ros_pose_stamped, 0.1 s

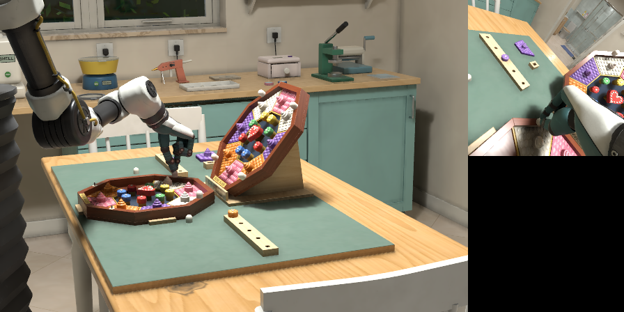R 535 -354 852, 2 -1 -100, 76 -65 2, 0, tips 11 38 125, 17 47 124, 6 44 67, -10 41 60, -21 40 54. Base. Camera -1301 -821 1331, 96 17 -24, 17 -99 -2
pose: {position: {x: 0.5353, y: -0.3536, z: 0.8522}, orientation: {x: 0.909, y: 0.417, z: 0.007, w: 0.006}}
gripper: {position: 0.0000}
thumb: {thumb_x: 0.0112, thumb_y: 0.0379, thumb_z: 0.1246}
index: {index_x: 0.0173, index_y: 0.0474, index_z: 0.1244}
middle: {middle_x: 0.0063, middle_y: 0.0441, middle_z: 0.0667}
ring: {ring_x: -0.0102, ring_y: 0.0408, ring_z: 0.0595}
little: {little_x: -0.0211, little_y: 0.0402, little_z: 0.0540}
base: {forward: 0.0000, left: 0.0000, turn_left: 0.000}

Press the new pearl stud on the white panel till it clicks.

pose: {position: {x: 0.5346, y: -0.3534, z: 0.8486}, orientation: {x: 0.909, y: 0.417, z: 0.007, w: 0.006}}
thumb: {thumb_x: 0.0155, thumb_y: 0.0487, thumb_z: 0.1218}
index: {index_x: 0.0181, index_y: 0.0431, index_z: 0.1226}
middle: {middle_x: 0.0063, middle_y: 0.0441, middle_z: 0.0664}
ring: {ring_x: -0.0105, ring_y: 0.0410, ring_z: 0.0593}
little: {little_x: -0.0206, little_y: 0.0401, little_z: 0.0541}
base: {forward: 0.0000, left: -0.0001, turn_left: 0.000}
